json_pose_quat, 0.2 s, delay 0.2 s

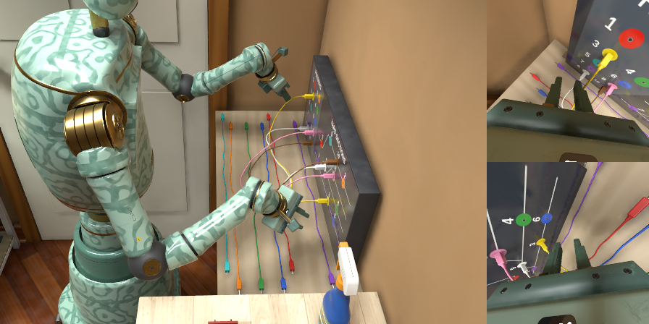R 549 -215 82, 66 22 -72, -54 -54 -65, 24. L 579 253 176, 53 26 -81, 41 -91 -3, 24. Base. Camera 257 -1037 1026, 11 74 -66, 99 -12 4
{"right": {"position": [0.549, -0.215, 0.082], "rotation": [0.259, -0.836, 0.403, -0.267], "gripper": 0.024}, "left": {"position": [0.579, 0.253, 0.176], "rotation": [0.077, -0.931, -0.195, -0.298], "gripper": 0.024}, "base": [0.000, 0.000, 0.000]}

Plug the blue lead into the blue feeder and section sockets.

{"right": {"position": [0.530, -0.268, 0.081], "rotation": [0.046, -0.819, 0.518, -0.243], "gripper": 0.027}, "left": {"position": [0.558, 0.274, 0.135], "rotation": [0.177, -0.872, -0.376, -0.259], "gripper": 0.027}}
